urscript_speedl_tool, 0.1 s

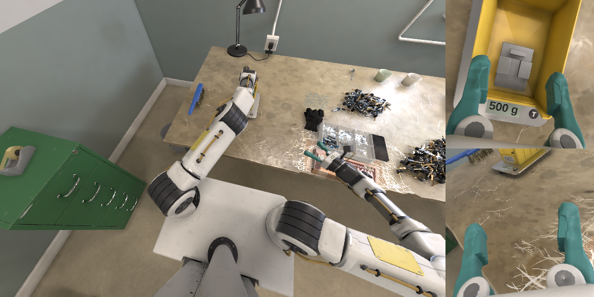R 405 584 316, -54 19 82, 83 1 55, 72. L 136 596 692, 13 85 51, 97 0 -24, 57. Camera 715, 0 88 48, 100 0 0

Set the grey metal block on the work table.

speedl(in_tool([0.000, 0.000, 0.000, 0.00, 0.00, 0.00]), a=5) # right
rq_move(0) # right
speedl(in_tool([-0.009, 0.000, 0.023, 0.00, 0.00, 0.00]), a=5) # left
rq_move(54) # left
